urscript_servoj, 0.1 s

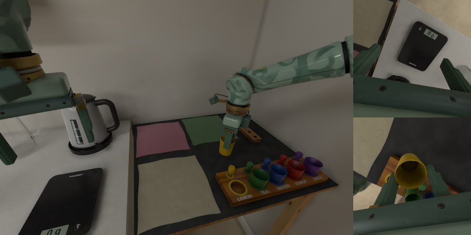R joints -17 129 11 107 -81 74 -28, 444 -406 1023, 2 -1 -100, 50 -86 2, 51. L joints 134 19 -98 89 -96 116 -150, 453 58 1183, 0 0 -100, 0 100 0, 110. Torso joints 302. Base. Head -28 30. Camera 160 -43 1362, 76 -41 -50, -47 -88 0
servoj([-0.3000, 2.2434, 0.1897, 1.8704, -1.4217, 1.2896, -0.4866]) # right
rq_move(137) # right
servoj([2.3364, 0.3288, -1.7163, 1.5454, -1.6681, 2.0247, -2.6175]) # left
rq_move(0) # left
set_torso([0.302])
set_base([0.000, 0.000, 0.0000])
set_head([-0.4885, 0.5235])

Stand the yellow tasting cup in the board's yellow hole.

servoj([-0.1712, 2.2095, 0.1101, 2.0153, -1.4627, 1.2927, -0.4143]) # right
rq_move(145) # right
servoj([2.3369, 0.3290, -1.7162, 1.5465, -1.6687, 2.0242, -2.6167]) # left
set_base([0.000, 0.000, -0.0001])
